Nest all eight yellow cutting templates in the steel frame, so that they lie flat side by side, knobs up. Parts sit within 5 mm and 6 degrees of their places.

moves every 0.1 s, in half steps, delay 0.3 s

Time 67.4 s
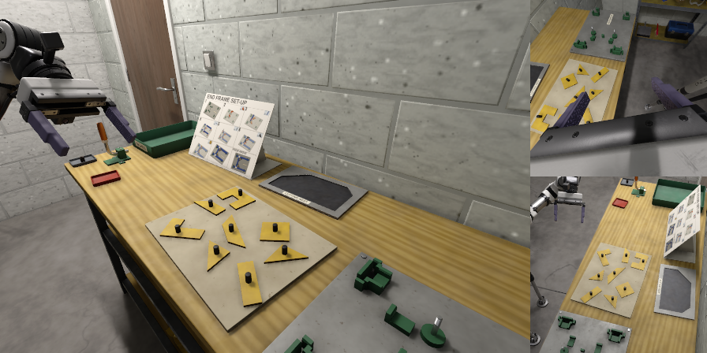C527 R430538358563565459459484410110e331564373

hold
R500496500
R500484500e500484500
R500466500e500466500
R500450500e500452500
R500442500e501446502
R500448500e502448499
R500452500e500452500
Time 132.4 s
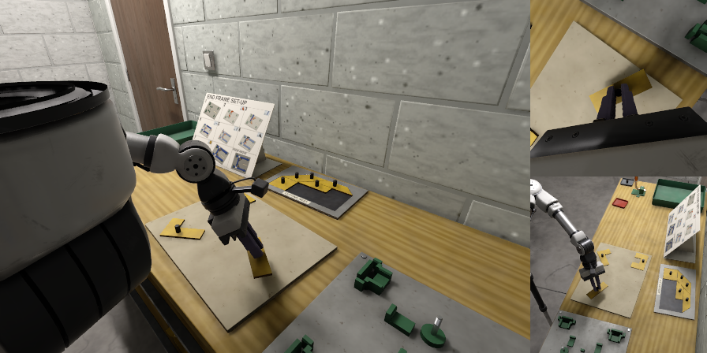C527 R495599362544590500500500400012e390514335

R564498601500476500500
R562500602500476500500
R562502602502476499500
R562502605502476499500
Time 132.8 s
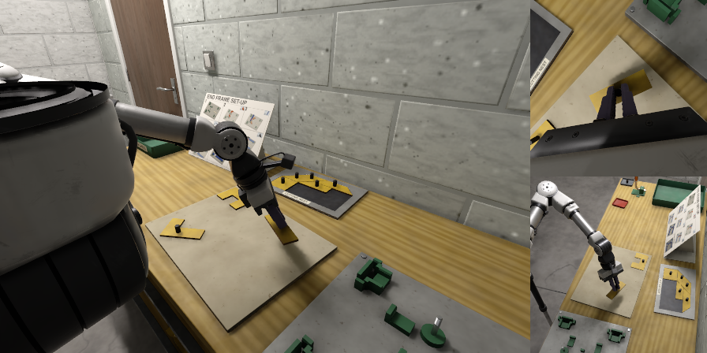C527 R509596381544590506515499401012e403515350

R560502606502476499500
R557500606500476500500
R553500606503476501500
R550500610503476501500
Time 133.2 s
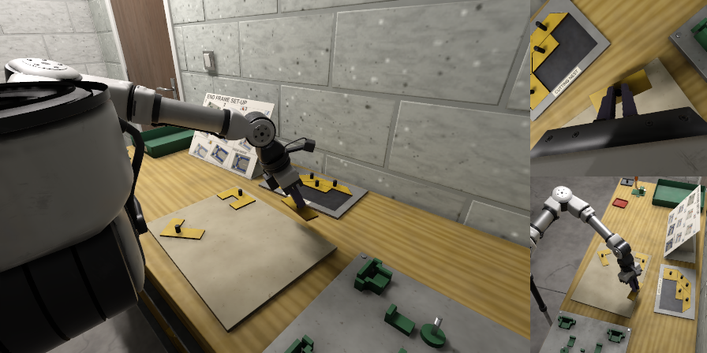C527 R521596402543589513531499405012e417517361

R548504609502476499500
R541516606500480500500
R532528597502484499500
R518548570
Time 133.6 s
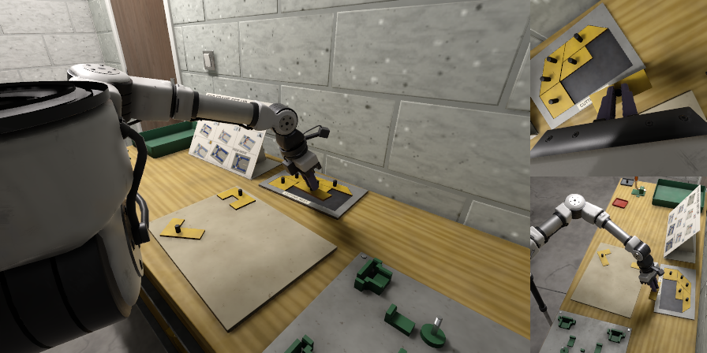C527 R531596420540590519544499410012e433520369

R507560540503496501500
R499558514
R499542505
R498524501
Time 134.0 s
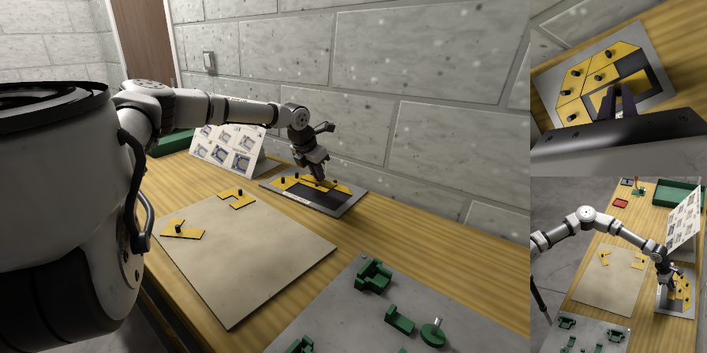C527 R539601441539589523555498416012e448528374

R498508501
hold
hold
hold
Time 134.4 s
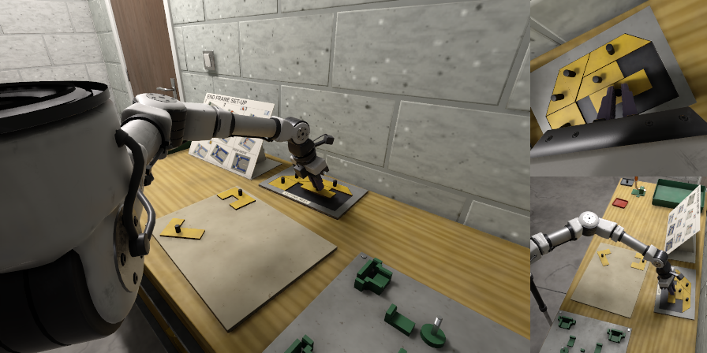C527 R540610443538589524555499417012e451534374

R500502500
R502504499
R502508499
R502510499
R501510502
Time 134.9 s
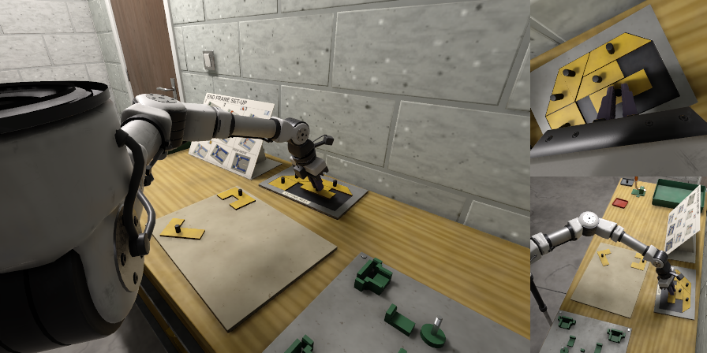C527 R539610443538589524555499417012e450534374

R501508502
R501506502
R500504500
R500502500
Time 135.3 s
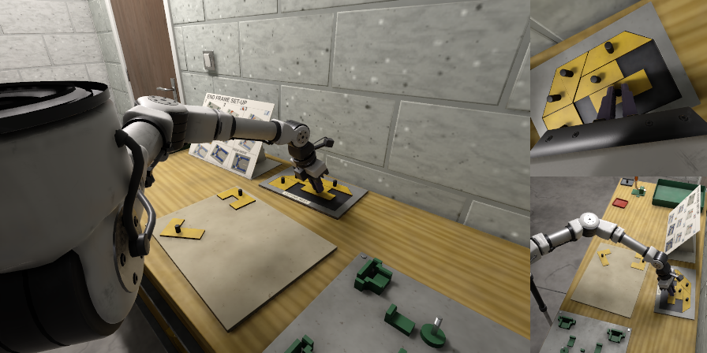C527 R540612443538589524555499417012e451535374

hold
hold
R500502500500500500520
hold
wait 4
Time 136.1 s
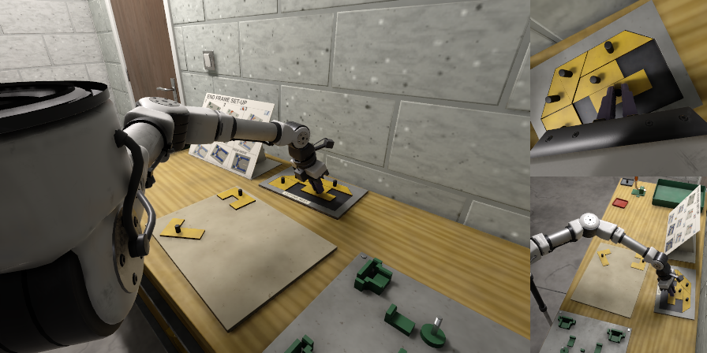C527 R540613444538589524555499417012e451535374

hold
hold
R500480500
R497456499
R481432491500498500500
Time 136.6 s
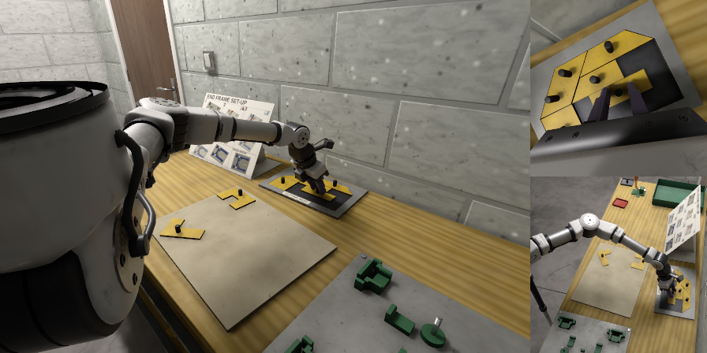C527 R540613443538589524555499417032e451535374

R457428479500492500500
R425442467500478500500
R404464459500464500500
R392486454500450500500
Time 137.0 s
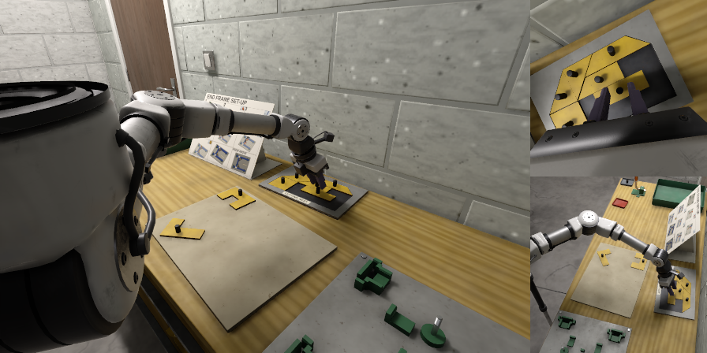C527 R539606443538589524556499417032e449531374

R391494453500442500500
R388500452499440498500
R386500451500438500500
R386502451500438500500e437466456
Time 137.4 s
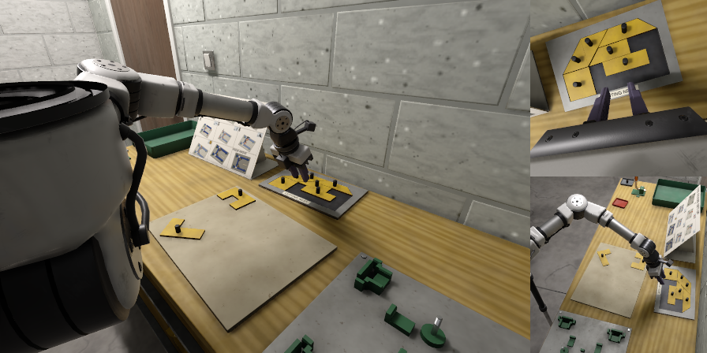C527 R524597436533589531569500428032e432517368

R387500450500438500500e431498457
R387500450500438500500e431510457
R387500450500438500500e440498457
R388500447501438502500
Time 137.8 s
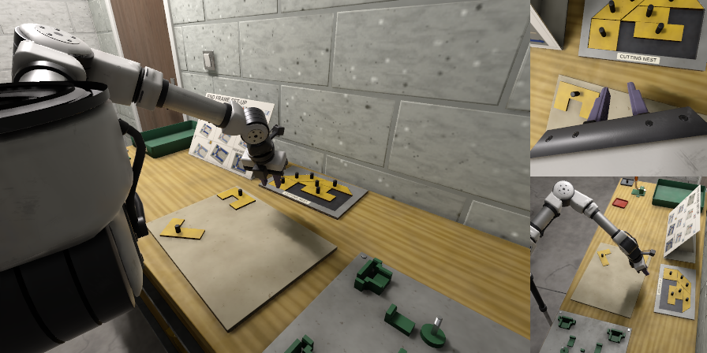C527 R499597425515589543594500467032e420506360

R385502447501438502500e445504453
R385502447501438502500e438522450
R386502448500440500500
R392502447500446500500
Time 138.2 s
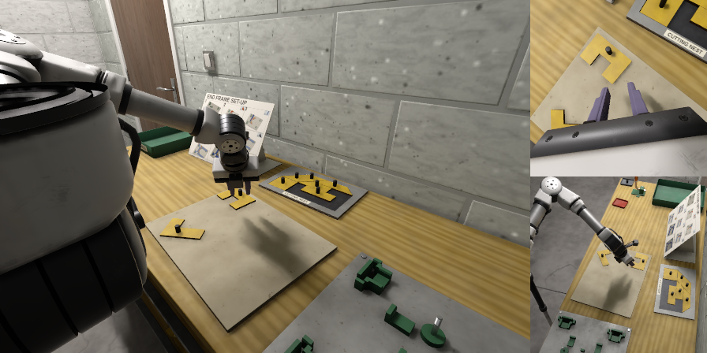C527 R479597416499589546600499503032e407506351

R398504449501454502500
R411510455499470503500
R429516465498484501500
R453522479
